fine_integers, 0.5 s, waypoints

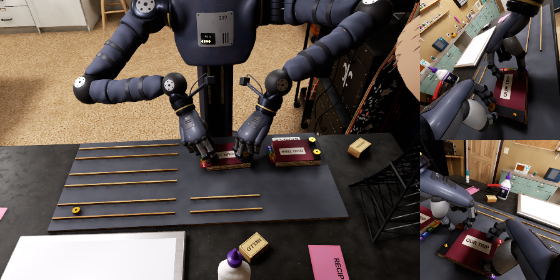R 486 -27 813, 1 42 -91, 100 5 3, 47, tips 15 16 124, 24 78 125, 6 78 125, -10 40 66, -21 39 59. L 505 73 817, 0 0 -100, -70 71 0, 20, tips 14 -29 124, 24 -64 125, 6 -64 125, -10 -41 58, -22 -40 52. Base. Camera 1180 -25 1491, -74 -1 -68, 2 100 -4
48562,-2738,81307,-19342,-20401,-4645,4709,1508,1582,12442,2389,7810,12542,629,7771,12535,-975,4022,6581,-2140,3888,5940,50515,7309,81669,11938,-29048,-37,1967,1417,-2931,12389,2416,-6446,12522,597,-6350,12452,-972,-4112,5780,-2195,-4044,5227,0,0,0

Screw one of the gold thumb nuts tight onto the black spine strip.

48438,-2839,80235,-19346,-20236,-4279,4896,1488,1679,12441,2385,7790,12505,427,8203,12770,-976,4026,6597,-2075,3882,5936,50773,7278,81547,13981,-28138,-63,2222,1517,-2833,12389,2341,-6462,12518,598,-6565,12454,-967,-3944,6362,-2160,-3976,5825,2,0,3
